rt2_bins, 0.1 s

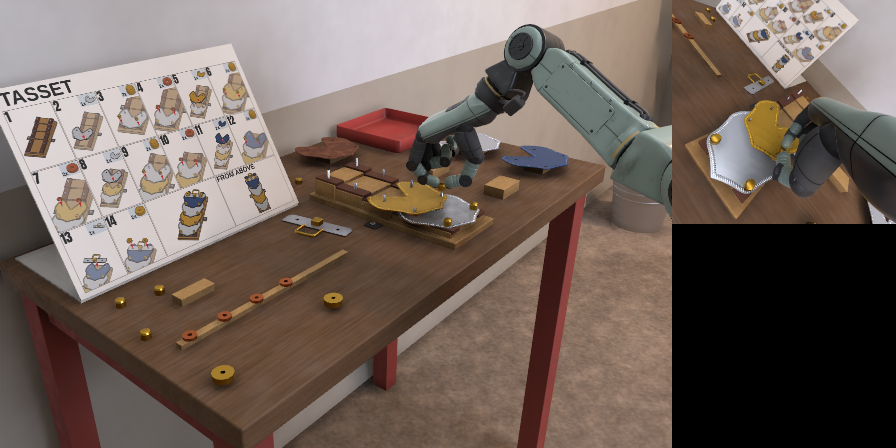R 581 -16 847, 0 0 -100, 87 49 1, 1, tips 22 41 128, 25 67 131, 8 54 76, -13 51 67. Base. Camera -92 782 1277, 69 -58 -43, -65 -76 -1

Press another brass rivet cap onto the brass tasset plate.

0 128 128 128 128 128 128 255 128 128 128 128 128 128 128 128 128 128 128 128 128 128 128
